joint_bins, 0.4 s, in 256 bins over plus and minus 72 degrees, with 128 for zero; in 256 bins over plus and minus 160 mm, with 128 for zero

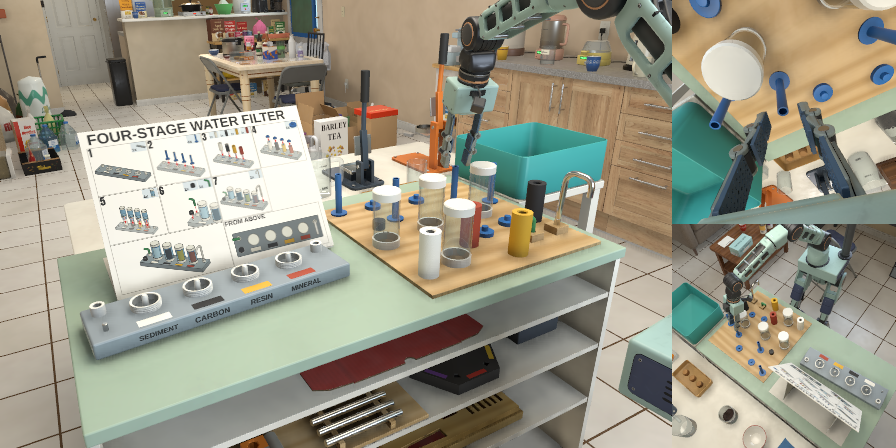R joints 4 42 -14 70 10 54 2, 688 -151 127, 25 -8 -96, 34 94 1, 40. Torso joints 346. Base. Camera -156 745 483, 77 -51 -39, -56 -83 -2

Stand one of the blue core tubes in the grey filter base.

129 132 129 130 129 123 127 73 128 128 128 128
